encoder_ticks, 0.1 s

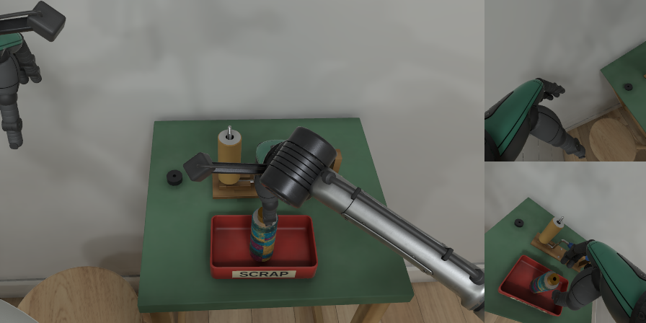R joints 135 90 -113 136 67 -76 56, 448 -301 153, 0 -1 -100, 99 -14 0, 50, tips 15 14 124, 24 79 125, 7 79 125, -10 40 66, -22 39 59. L joints 118 25 -76 99 72 -97 71, 522 7 295, 0 0 -100, -100 0 0, 96, tips 15 12 123, 21 -106 124, 4 -106 125, -13 -107 122, -28 -104 102. Torso joints 186. Base. Camera 47 -195 708, 65 -11 -75, -13 -99 3
3579,3074,765,3591,2810,1186,2682,50,15,14,124,24,79,125,7,79,125,-10,40,66,-22,39,59,3389,2337,1181,3179,2872,940,2852,96,15,12,123,21,-106,124,4,-106,125,-13,-107,122,-28,-104,102,186,0,0,2048

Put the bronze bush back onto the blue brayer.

3567,3075,759,3591,2796,1198,2687,41,15,19,124,24,74,125,7,74,125,-10,40,65,-21,39,59,3389,2337,1180,3179,2872,940,2852,96,15,12,123,21,-106,124,4,-106,125,-13,-107,122,-28,-104,102,186,0,0,2048
